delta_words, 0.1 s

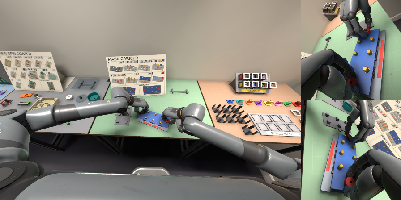R 109 573 289, 0 100 0, -73 0 69, 18, tips 16 31 122, 25 65 124, 6 66 124, -13 40 60. L -57 573 354, 0 100 0, -93 0 -36, 18, tips 17 -30 123, 25 -65 125, 6 -65 124, -13 -40 60. Base. Camera 619, 0 78 62, 100 0 0

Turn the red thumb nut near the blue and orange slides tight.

R left 1 cw 21 close 15t502514496i499493498m500492497r500501497 L left 1 away 3 cw 20 close 15t500495499i500503499m500502499r500499498 B500500500
